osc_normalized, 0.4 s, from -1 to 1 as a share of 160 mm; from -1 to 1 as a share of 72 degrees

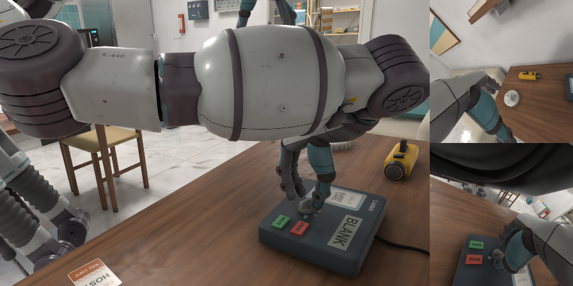R 717 -473 848, 0 0 -100, -39 92 0, 28, tips 21 33 153, 33 82 155, 9 82 154. L 740 -102 1112, 0 0 -100, -100 0 0, 119, tips 22 14 152, 30 -130 154, 6 -130 154. Camera 508 -974 1147, 9 94 -34, 99 -12 -6

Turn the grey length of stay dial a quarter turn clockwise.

[0.000, 0.000, -0.019, 0.000, 0.000, 0.000, 0.52, 0.000, 0.000, 0.000, 0.000, 0.000, 0.000, 0.000, 0.000, 0.000, -0.001, -0.001, 0.000, 0.000, 0.000, 0.000, -1.00, 0.000, 0.000, 0.000, 0.000, 0.000, 0.000, 0.000, 0.000, 0.000]
